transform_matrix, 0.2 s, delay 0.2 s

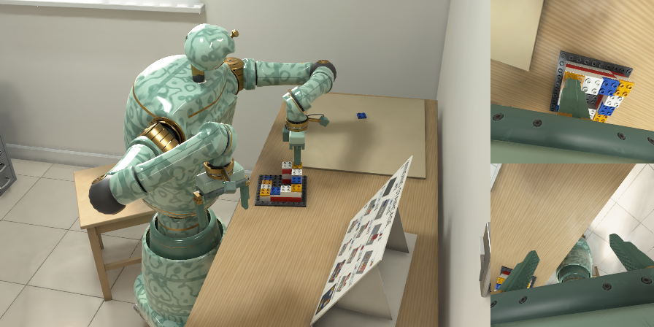R 404 -411 234, 1 0 -100, -55 -83 -1, 110. L 415 75 87, 1 -1 -100, 33 -94 1, 0. Base. Camera 971 -1417 1144, -37 74 -56, 91 42 -5
right matrix: 0.834 -0.552 0.005 0.404 -0.552 -0.834 0.005 -0.411 0.002 -0.007 -1.000 0.234; gripper: 0.110
left matrix: 0.944 0.330 0.009 0.415 0.330 -0.944 -0.011 0.075 0.005 0.013 -1.000 0.087; gripper: 0.000
base: 0.000 0.000 0.000

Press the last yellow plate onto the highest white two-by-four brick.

left matrix: 0.944 0.330 0.009 0.415 0.330 -0.944 -0.010 0.074 0.005 0.013 -1.000 0.077
